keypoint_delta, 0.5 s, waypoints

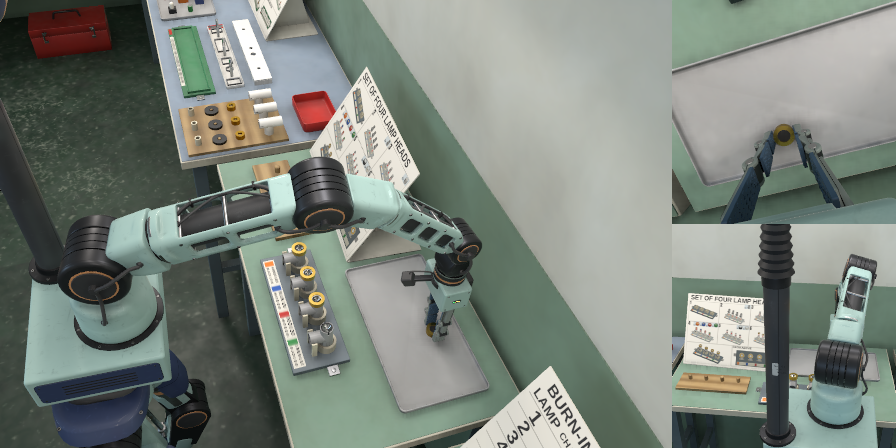R 260 1154 780, -1 100 0, -29 0 96, 33. Base. Camera 1182, 3 73 68, 100 -4 0

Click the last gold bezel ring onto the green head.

R466461493498500510503500491
